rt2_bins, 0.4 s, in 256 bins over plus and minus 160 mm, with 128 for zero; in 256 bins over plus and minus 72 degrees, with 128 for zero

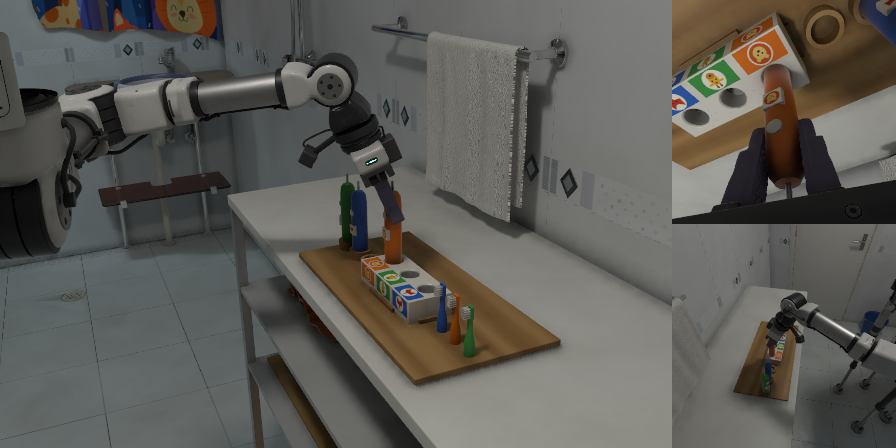R 780 -38 130, 30 -24 -93, 63 78 0, 24. Camera 16 -715 507, 64 68 -36, 71 -70 -4

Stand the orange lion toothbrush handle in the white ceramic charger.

0 129 128 115 128 128 128 218
